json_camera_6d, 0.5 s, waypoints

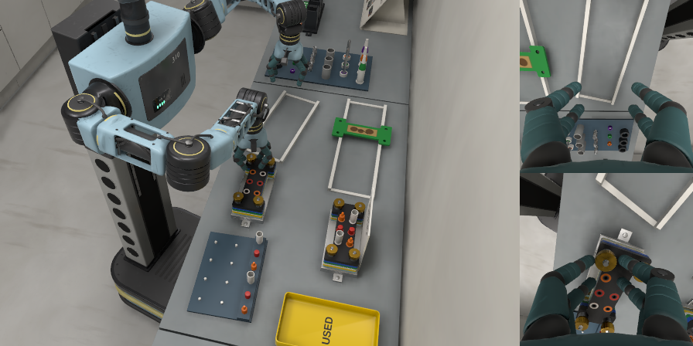R -22 -34 1405, 0 66 75, 99 -9 8, 31, tips 19 -23 131, 19 24 131, -19 23 131, -19 -23 131. L 86 -302 1521, -1 66 75, -97 -17 14, 67, tips 19 41 131, 19 -41 131, -19 -41 131, -19 41 131. Base. Camera 1115, 1 -66 -75
{"right": {"position": [-0.022, -0.034, 1.405], "rotation": [-0.119, -0.747, 0.654, 0.993, -0.087, 0.081], "gripper": 0.031, "thumb": [0.019, -0.023, 0.131], "index": [0.019, 0.024, 0.131], "middle": [-0.019, 0.023, 0.131], "ring": [-0.019, -0.023, 0.131]}, "left": {"position": [0.086, -0.302, 1.521], "rotation": [-0.223, 0.732, -0.644, -0.975, -0.173, 0.141], "gripper": 0.067, "thumb": [0.019, 0.041, 0.131], "index": [0.019, -0.041, 0.131], "middle": [-0.019, -0.041, 0.131], "ring": [-0.019, 0.041, 0.131]}, "base": [0.000, 0.000, 0.000]}

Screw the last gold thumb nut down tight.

{"right": {"position": [-0.021, -0.034, 1.404], "rotation": [-0.185, -0.741, 0.645, 0.983, -0.136, 0.125], "gripper": 0.031, "thumb": [0.019, -0.022, 0.131], "index": [0.019, 0.024, 0.131], "middle": [-0.019, 0.022, 0.131], "ring": [-0.019, -0.022, 0.131]}, "left": {"position": [0.085, -0.301, 1.520], "rotation": [-0.224, 0.733, -0.642, -0.975, -0.174, 0.141], "gripper": 0.068, "thumb": [0.019, 0.041, 0.131], "index": [0.019, -0.043, 0.131], "middle": [-0.019, -0.041, 0.131], "ring": [-0.019, 0.042, 0.131]}, "base": [0.000, 0.000, 0.000]}
